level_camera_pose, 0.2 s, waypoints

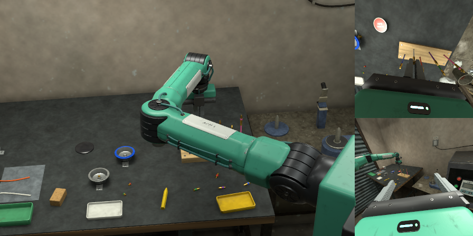R 754 887 1179, -65 7 76, 76 -4 65, 110. L 26 1135 1630, 0 100 0, 100 0 7, 6. Camera 1280, -2 57 82, 100 4 0
R688722545435507576576496565110 L507784658500600500600500507006

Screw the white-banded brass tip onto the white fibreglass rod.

R689722545435507576576496565110 L507784658500600500563500422000
